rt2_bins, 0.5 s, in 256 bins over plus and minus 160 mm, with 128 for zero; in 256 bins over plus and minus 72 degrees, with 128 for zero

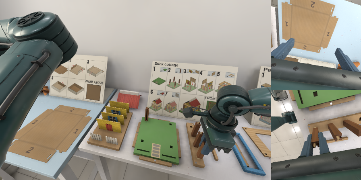R 385 -165 85, 0 0 -100, 100 -1 0, 16. L 390 546 227, 0 0 -100, 0 100 0, 110. Base. Camera 117 19 462, 83 18 -53, 22 -98 0

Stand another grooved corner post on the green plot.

0 135 193 146 128 128 128 235 128 128 128 128 128 128 0 128 128 128
